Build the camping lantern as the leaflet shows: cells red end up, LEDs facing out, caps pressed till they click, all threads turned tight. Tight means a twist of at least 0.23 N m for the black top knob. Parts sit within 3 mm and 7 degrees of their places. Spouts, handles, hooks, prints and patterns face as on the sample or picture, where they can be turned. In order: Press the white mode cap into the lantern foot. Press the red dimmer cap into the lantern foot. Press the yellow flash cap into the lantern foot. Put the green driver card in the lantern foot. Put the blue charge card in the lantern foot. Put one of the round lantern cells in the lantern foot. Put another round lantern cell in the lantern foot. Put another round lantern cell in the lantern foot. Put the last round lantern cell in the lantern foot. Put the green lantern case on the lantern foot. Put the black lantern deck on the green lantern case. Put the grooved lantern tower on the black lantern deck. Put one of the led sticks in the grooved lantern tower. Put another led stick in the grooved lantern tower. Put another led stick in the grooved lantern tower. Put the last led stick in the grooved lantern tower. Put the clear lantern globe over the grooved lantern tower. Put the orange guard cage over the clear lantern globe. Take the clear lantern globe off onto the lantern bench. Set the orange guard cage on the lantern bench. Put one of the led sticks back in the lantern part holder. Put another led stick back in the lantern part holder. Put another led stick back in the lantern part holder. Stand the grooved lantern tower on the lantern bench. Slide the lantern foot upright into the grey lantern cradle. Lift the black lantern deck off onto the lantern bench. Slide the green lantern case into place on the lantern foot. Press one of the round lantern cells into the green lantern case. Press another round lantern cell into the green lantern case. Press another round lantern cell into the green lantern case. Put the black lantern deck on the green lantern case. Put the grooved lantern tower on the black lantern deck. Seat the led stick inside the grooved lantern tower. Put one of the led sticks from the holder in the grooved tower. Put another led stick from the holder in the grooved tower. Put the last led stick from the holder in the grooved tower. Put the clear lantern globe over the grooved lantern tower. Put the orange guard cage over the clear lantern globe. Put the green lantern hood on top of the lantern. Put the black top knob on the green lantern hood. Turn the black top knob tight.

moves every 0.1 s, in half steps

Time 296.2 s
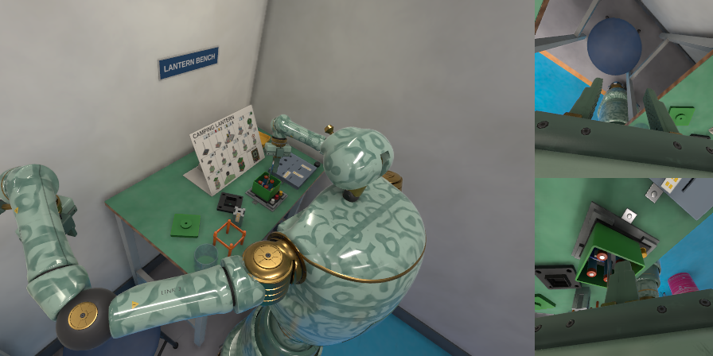C542 R549704483506594465598500518000e611657471 L404670343499600500512500599058e452632291

R497506452481520497500
R489510457488514498500
R492510473e499518492
R498508490498502500500e499514494
R500504498
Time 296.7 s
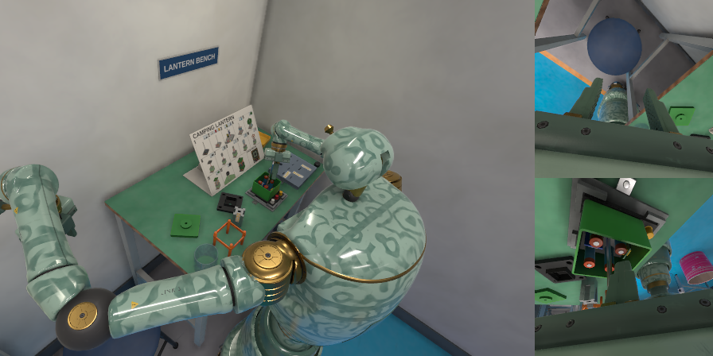C542 R547706473502589454600500504000e613660469 L404670343499600500512500599058e452632291

hold
hold
R500506500
R500512500
R502516500
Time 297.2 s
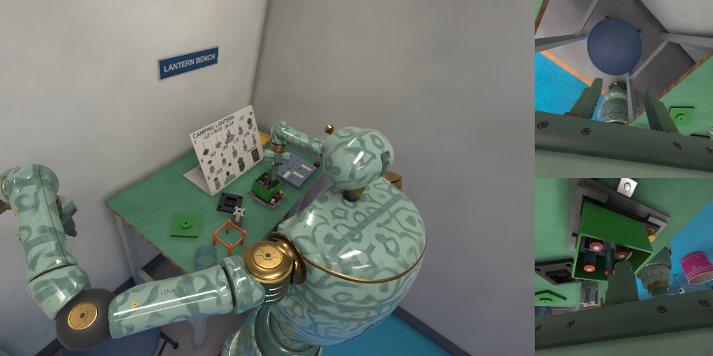C542 R547708473502589454600500504000e613661469 L404670343499600500512500599058e452632291

R502516498
R502516498
R502514500
R504516501
R507520503
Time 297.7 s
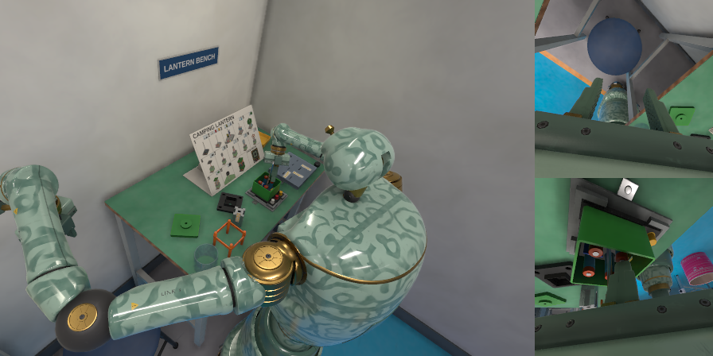C542 R548711473501589454600501503000e613662468 L404670343499600500512500599058e452632291

R506522501
hold
hold
R504510501
R505498503
R502484502
